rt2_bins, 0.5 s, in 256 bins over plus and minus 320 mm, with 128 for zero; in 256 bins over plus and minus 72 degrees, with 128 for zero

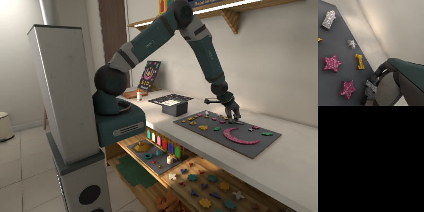R 627 -186 8, 2 -29 -96, 100 5 0, 8, tips 18 31 106, 18 63 108, 6 43 74. Base. Camera -183 -563 379, 60 74 -32, 77 -63 -2

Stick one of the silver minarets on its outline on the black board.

0 128 128 128 128 128 128 254 128 130 128 128 125 128 128 128 128 128 128 128
